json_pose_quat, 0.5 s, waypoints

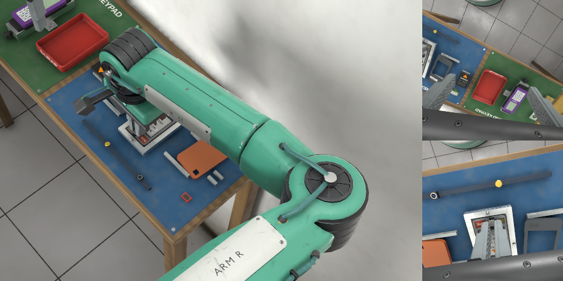R 543 -48 32, 0 0 -100, 30 96 0, 7. L 532 176 232, 0 0 -100, 0 100 0, 110. Camera 122 -379 919, 46 19 -87, 48 -87 6
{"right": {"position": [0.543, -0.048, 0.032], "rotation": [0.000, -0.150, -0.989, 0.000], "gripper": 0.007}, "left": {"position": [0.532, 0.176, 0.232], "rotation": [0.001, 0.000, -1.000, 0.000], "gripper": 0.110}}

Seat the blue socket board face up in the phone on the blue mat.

{"right": {"position": [0.544, -0.047, 0.028], "gripper": 0.006}}
